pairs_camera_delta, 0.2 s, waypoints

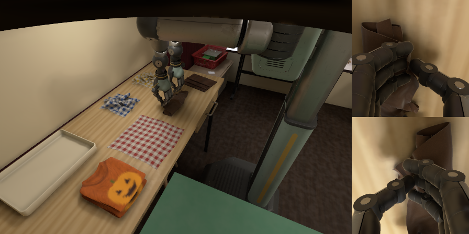R 0 -172 1167, 1 77 64, 89 28 -35, 0, tips 0 -3 142, 23 0 145, 0 9 147, -23 2 144. L -68 -83 1060, 2 78 63, -89 -28 37, 1, tips 0 8 142, 23 -6 144, 0 -10 146, -23 -5 144. Base. Camera 1446, 1 -77 -64

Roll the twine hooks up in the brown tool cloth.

R: position x=+5 y=-3 z=-5 rotation rx=+0.1 ry=+0.0 rz=+0.1 thumb thumb_x=+0 thumb_y=+4 thumb_z=-1 index index_x=+0 index_y=+0 index_z=+0 middle middle_x=+0 middle_y=-7 middle_z=-3 ring ring_x=+0 ring_y=+0 ring_z=+0 | L: position x=+4 y=-3 z=-5 rotation rx=+0.2 ry=+0.0 rz=+0.0 grip=-1 thumb thumb_x=+0 thumb_y=-5 thumb_z=-2 index index_x=+0 index_y=+0 index_z=+0 middle middle_x=+0 middle_y=+5 middle_z=-2 ring ring_x=+0 ring_y=+0 ring_z=+0 | base forward=+0 left=+0 turn_left=+0.0
